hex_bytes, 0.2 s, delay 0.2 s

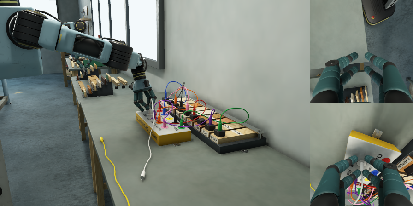R -43 346 1162, 22 94 -25, 77 0 64, 14, tips 19 -15 131, 19 15 131, -19 10 129, -19 -8 129. L -412 191 1513, 2 100 -9, -98 0 -19, 14, tips 19 15 131, 19 -15 131, -19 -15 131, -19 15 131. Base. Camera 419, 0 27 96, 100 2 0

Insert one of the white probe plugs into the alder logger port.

7DF80A7A3800800800DFB8008008008008008008008008008008008007FF7F6803800800800E10800800800800800800800800800800800800800800800
